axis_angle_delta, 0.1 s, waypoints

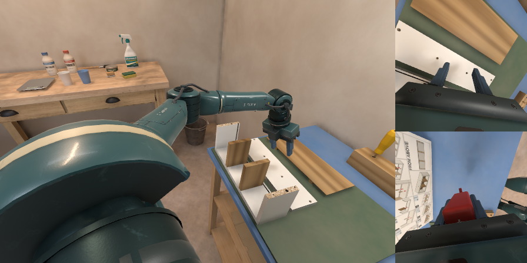R 462 -299 1014, 0 1 -100, -100 0 0, 42. L 611 333 914, 27 -16 -95, 3 -98 17, 54. Base. Head 58 36. Camera 76 74 1356, 43 69 -58, 84 -54 0

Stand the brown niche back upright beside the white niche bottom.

right position: 0.0 0.0 0.0; rotation: 0.94 0.16 0.29 0.8; gripper: 3.2
left position: 2.6 -0.8 4.3; rotation: -0.54 -0.20 0.82 24.1
base: 0.0 0.0 0.0
head: -0.4 0.1
